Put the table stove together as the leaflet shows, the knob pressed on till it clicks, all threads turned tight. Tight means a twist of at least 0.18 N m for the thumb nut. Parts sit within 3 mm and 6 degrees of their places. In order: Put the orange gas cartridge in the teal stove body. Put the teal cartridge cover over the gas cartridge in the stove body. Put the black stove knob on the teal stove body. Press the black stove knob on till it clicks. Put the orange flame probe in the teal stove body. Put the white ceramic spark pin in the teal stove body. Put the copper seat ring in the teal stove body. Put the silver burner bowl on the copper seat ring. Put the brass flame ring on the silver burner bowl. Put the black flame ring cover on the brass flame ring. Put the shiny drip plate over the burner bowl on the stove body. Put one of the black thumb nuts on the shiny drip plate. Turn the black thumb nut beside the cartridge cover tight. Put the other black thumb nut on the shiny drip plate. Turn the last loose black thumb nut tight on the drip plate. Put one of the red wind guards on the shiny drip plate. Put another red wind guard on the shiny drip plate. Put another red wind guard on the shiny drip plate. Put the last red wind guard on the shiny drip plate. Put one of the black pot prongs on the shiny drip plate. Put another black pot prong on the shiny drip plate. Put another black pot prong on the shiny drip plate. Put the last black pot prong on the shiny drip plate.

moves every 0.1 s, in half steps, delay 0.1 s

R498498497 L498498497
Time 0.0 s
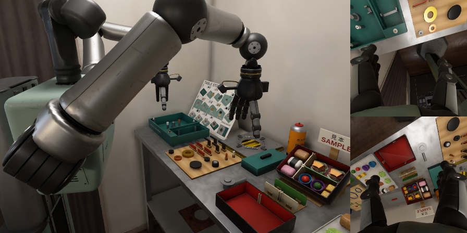C521 R557572419500600500489500599126t500425645i523574647m500574647r477574647e503496362 L486584520499600500510500400126t500576645i523426647m500426647r477426647e411496520

R498496497 L498494497
R498486497e501490504 L499486498e504488502
R498474497e502478503 L499474498e504476502
R498464497e502466503 L498464497e504464502
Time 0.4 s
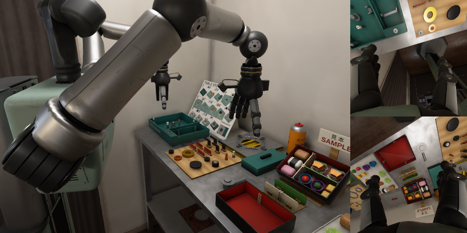C521 R557570419500600500489500599126t500425645i523574647m500574647r477574647e503495362 L486582520499600500510500400126t500576645i523426647m500426647r477426647e411495520

R496456498e499460506 L498454497e503458500
R496444498e495456509 L498444497e502452496
R498450497e496458508 L498448497e503456498
R498458497e501462504 L498456497e504460502
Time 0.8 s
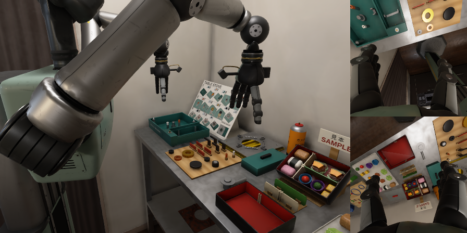C521 R556559419500600500489500599126t500425645i523574647m500574647r477574647e502483362 L486571520499600500510500400126t500576645i523426647m500426647r477426647e411483519

R498456497e501462504 L499456498e504458502
R499454498e499460506 L499456498e504456499
R498458497e501460504 L498458497e504458502
R498460497e502462503 L498460497e504460502
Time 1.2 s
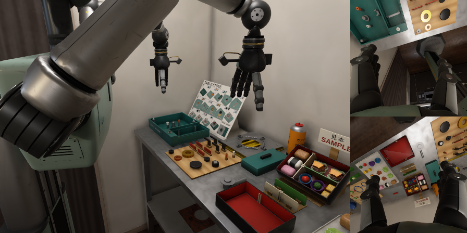C521 R557550420500600500489500599126t500425645i523574647m500574647r477574647e502474363 L486562520499600500510500400126t500576645i523426647m500426647r477426647e411474519

R498458497e502462503 L498458497e504460502
R498458497e501462504 L498456497e504458502
R498456497e501460504 L498454497e503458500
R498456497e501460504 L498454497e503456500
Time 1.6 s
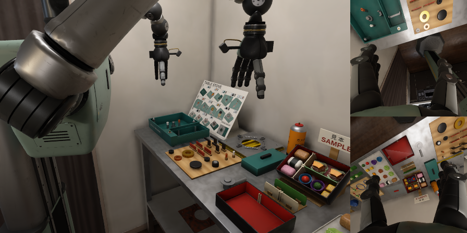C521 R557541419500600500489500599126t500425645i523574647m500574647r477574647e502465362 L486553520499600500510500400126t500576645i523426647m500426647r477426647e411465519

R498456497e501460504 L498456497e504458502
R498458497e501460504 L498456497e504458502
R498458497e501460504 L498456497e504458502
R498462497e504462502 L498462497e505460504
